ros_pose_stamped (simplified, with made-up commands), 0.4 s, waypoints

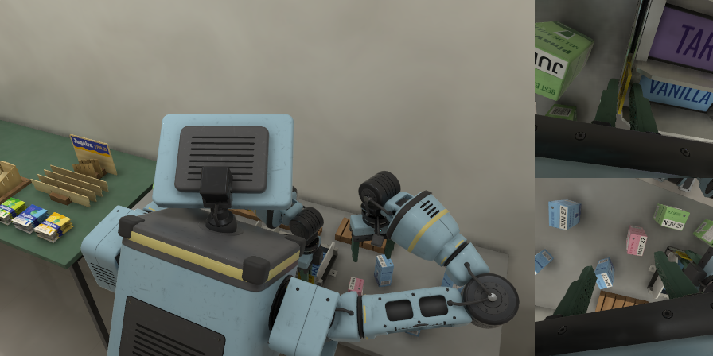R 330 -297 234, 0 0 -100, -51 86 0, 72. L 348 -114 49, 1 0 -100, 100 1 1, 15. Base. Camera -495 -457 1104, 70 38 -61, 44 -90 -5
right_pose: {position: {x: 0.3298, y: -0.2974, z: 0.2339}, orientation: {x: -0.264, y: 0.965, z: -0.002, w: 0.001}}
right_gripper: {position: 0.0722}
left_pose: {position: {x: 0.3485, y: -0.1141, z: 0.0489}, orientation: {x: 0.704, y: 0.711, z: 0.002, w: 0.002}}
left_gripper: {position: 0.0150}
base: {forward: 0.0000, left: 0.0000, turn_left: 0.000}

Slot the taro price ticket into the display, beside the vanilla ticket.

right_pose: {position: {x: 0.3300, y: -0.2975, z: 0.2339}, orientation: {x: -0.264, y: 0.965, z: -0.002, w: 0.001}}
left_pose: {position: {x: 0.3613, y: -0.0925, z: 0.0989}, orientation: {x: 0.703, y: 0.711, z: 0.001, w: 0.003}}
left_gripper: {position: 0.0304}
base: {forward: 0.0000, left: -0.0001, turn_left: 0.000}
